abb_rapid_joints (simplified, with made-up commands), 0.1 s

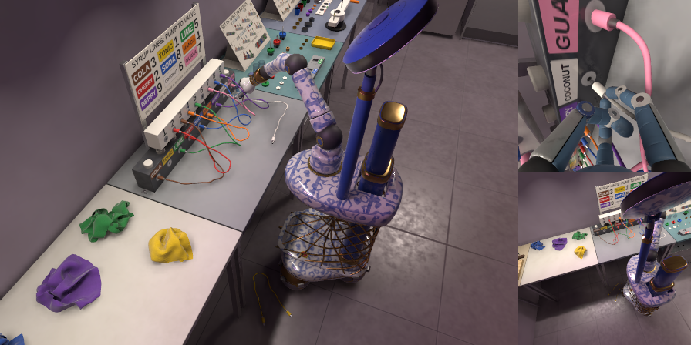R joints 35 45 -5 86 75 39 100, 660 -292 915, 72 15 -67, -68 31 -66, 19, tips 0 28 100, 9 6 147, -11 8 147. Torso joints 497. Base. Camera -143 1226 2169, 27 -62 -74, -92 -39 -1
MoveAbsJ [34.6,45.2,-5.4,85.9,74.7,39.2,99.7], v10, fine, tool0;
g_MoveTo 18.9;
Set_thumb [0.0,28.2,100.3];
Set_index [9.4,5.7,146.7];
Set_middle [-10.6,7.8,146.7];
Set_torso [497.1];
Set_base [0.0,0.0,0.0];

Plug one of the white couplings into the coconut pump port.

MoveAbsJ [34.6,45.4,-5.4,85.6,74.6,39.2,99.8], v20, fine, tool0;
g_MoveTo 4.1;
Set_thumb [0.0,28.3,100.2];
Set_index [1.0,4.5,142.5];
Set_middle [-2.2,5.7,142.9];
Set_base [0.2,0.0,0.0];
